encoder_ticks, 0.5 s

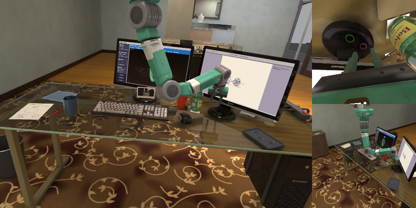R joints -147 20 -61 98 31 -94 -40, -444 -193 67, -8 -31 -95, 97 -26 1, 38. Torso joints 214. Base. Camera -103 968 528, 2 -92 -40, -100 -5 7
376,2274,1353,3168,2401,981,1588,38,214,0,0,2048

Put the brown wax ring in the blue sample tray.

354,2271,1343,3095,2391,1058,1584,35,214,0,0,2048
